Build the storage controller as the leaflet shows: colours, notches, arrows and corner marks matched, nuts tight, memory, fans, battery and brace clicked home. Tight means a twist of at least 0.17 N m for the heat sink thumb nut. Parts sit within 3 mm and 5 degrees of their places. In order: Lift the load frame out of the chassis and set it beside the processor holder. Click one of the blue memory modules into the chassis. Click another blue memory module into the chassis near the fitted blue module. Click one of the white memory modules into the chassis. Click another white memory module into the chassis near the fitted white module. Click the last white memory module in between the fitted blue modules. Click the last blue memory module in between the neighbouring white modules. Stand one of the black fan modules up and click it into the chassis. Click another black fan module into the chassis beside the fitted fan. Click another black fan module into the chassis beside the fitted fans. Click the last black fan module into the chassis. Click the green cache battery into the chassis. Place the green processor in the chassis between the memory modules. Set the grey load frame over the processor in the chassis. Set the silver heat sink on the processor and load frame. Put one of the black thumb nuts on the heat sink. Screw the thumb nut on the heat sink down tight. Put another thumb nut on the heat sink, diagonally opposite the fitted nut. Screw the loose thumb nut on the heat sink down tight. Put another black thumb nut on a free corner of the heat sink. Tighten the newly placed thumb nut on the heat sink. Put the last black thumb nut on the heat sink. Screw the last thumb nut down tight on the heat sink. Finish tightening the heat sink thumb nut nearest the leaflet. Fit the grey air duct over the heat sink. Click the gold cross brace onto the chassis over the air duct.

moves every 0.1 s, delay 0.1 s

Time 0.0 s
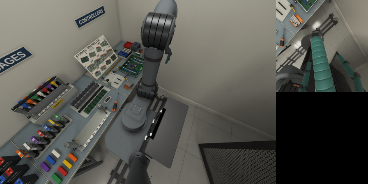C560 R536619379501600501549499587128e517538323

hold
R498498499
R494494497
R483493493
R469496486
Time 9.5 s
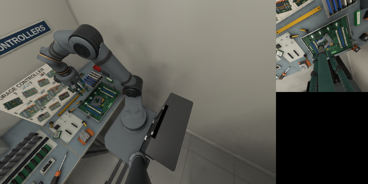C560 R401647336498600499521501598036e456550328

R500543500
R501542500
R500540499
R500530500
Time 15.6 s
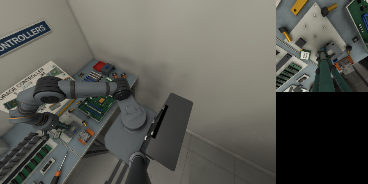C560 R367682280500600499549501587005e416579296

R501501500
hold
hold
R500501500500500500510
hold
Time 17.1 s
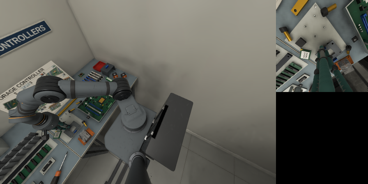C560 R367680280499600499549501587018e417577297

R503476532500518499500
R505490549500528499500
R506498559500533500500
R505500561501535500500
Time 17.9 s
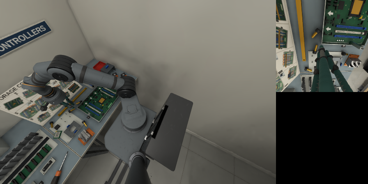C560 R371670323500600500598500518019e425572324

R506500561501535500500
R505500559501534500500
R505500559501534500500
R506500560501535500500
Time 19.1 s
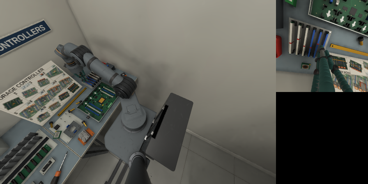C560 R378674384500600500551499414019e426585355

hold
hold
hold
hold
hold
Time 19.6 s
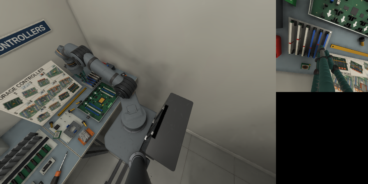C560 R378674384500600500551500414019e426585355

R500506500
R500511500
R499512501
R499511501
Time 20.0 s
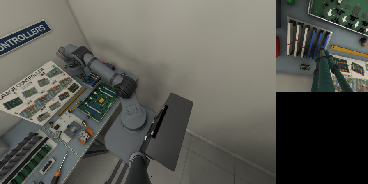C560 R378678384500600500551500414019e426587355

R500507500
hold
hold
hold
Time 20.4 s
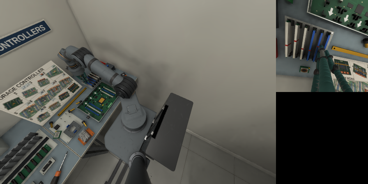C560 R378680384500600500551500414019e425588355

R500500500500500500489
hold
hold
hold
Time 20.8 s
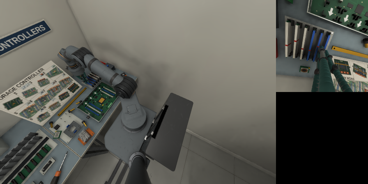C560 R378680384500600500551500414014e425587355

hold
hold
hold
hold
R500494500500500500504
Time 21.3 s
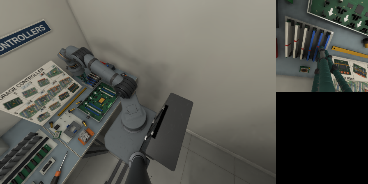C560 R378680384500600500551500414013e425587355

R500486499
R502476494
R506470486
R512478470
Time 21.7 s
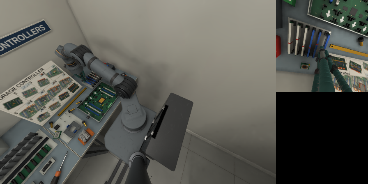C560 R378672382500600500551500414013e427583354

R518490455
R522497447e522478474
R523499445
R522501445
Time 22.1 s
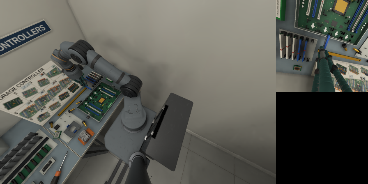C560 R387668359499600501551501414013e438569341

R522501445
R522500445
R522500445
R522500444
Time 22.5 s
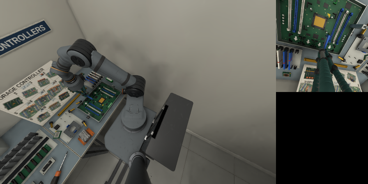C560 R397668335499600500551501414013e446562328

R521501446500500499500
R518505455
R513510465
R507513481
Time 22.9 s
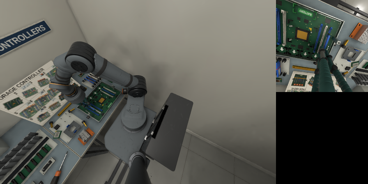C560 R404669316499600501551501414013e450559320

R502513495499500499500e498511497
R500508501e498507501
R500503501
hold
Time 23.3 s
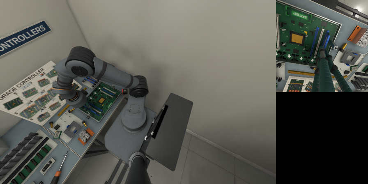C560 R405674313500600500551500414013e449561317

hold
hold
R500500500
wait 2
R500503499502500500500
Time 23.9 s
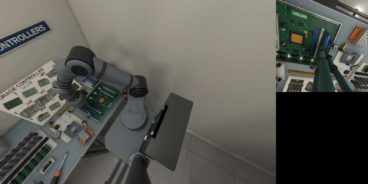C560 R405674313500600500551500414013e449561317

R500507499503500500500
R500509499
R500508500501500500500
R500510501
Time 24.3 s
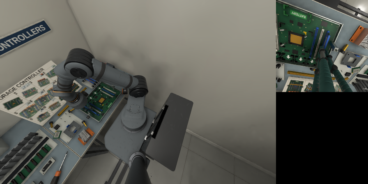C560 R405677313501600503551502414013e448563316

R500514501
R500516501
R500518501
R500516501
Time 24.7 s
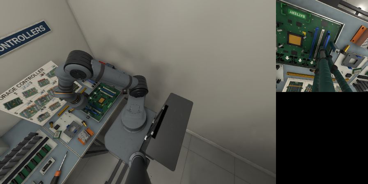C560 R404679313500600503551503414013e445565315

R500515501
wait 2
R501515502
R501515503
hold
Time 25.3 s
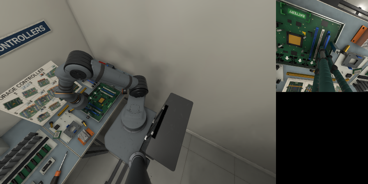C560 R404679313499600503551503414013e445564315

hold
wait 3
R501510503
R501506503
R501502503
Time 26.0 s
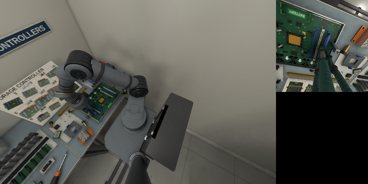C560 R404679313499600503551503414013e446564316

R501498503
hold
hold
hold
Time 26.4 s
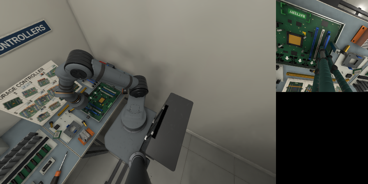C560 R405679313500600503551502414013e447564316

R501498503500500499510
R501498503500500499506
hold
hold
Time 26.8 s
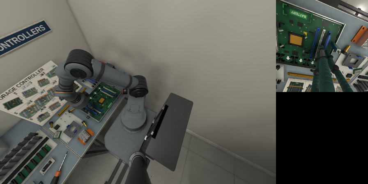C560 R405679313501600503551502414019e447564316

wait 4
R500500499
hold
hold
hold
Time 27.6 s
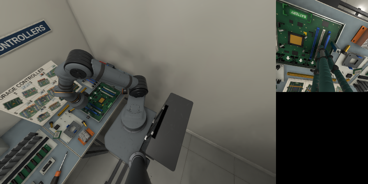C560 R405679313501600503551502414019e447564316

R500494500
R499487502
R496481510
R493479522
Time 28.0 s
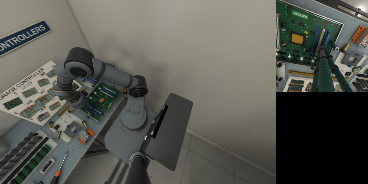C560 R405675314501600503551502414019e448562316

R488486538
R484496550499500500500
R482501556
R482501557
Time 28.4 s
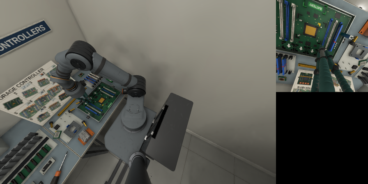C560 R398670335501600502551501414019e445562328

R482500556500500501500
R482500555
R482500556500500501500e487518530
R482501556e486523530
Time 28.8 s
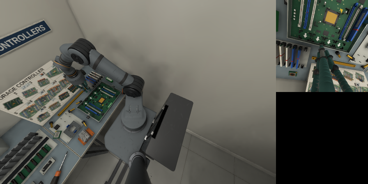C560 R392670357501600501551500414019e441567338

R482501556500500501500e484523530
R482501554500500501500
R484503547500500501500
R487507538
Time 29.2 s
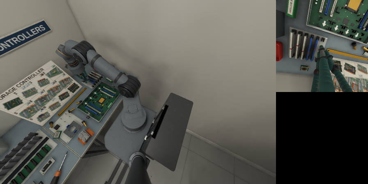C560 R384670381501600499551499414019e433577352

R493511522
R497513507
R499508500
hold
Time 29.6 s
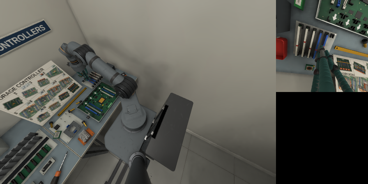C560 R382675389500600499551499414019e428585358

hold
hold
hold
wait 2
R501505501
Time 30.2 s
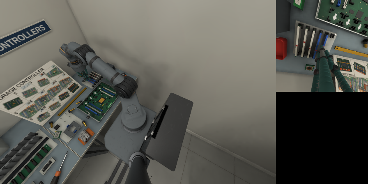C560 R382675389500600500551500414019e429585358

R501510501
R500512501
R500510501
R500506500
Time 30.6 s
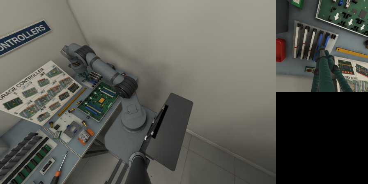C560 R382679389500600500551500414019e428587358

hold
hold
hold
R500500500500500500489
hold
